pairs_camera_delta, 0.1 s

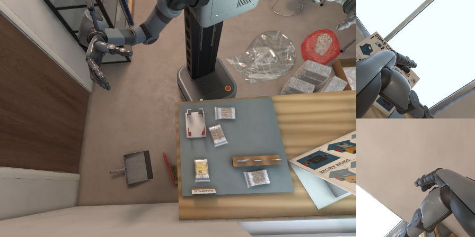R -185 -156 546, 85 49 -18, -53 79 -32, 96, tips 17 -13 122, 29 106 124, 6 107 125, -18 107 121. L 506 -226 494, -65 73 -23, -76 -58 30, 96, tips 17 13 122, 29 -106 124, 6 -107 125, -18 -107 121. Base. Camera 786, -7 -34 -94

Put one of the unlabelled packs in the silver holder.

L: position x=+0 y=+0 z=+0 | base forward=+5 left=+0 turn_left=-0.8
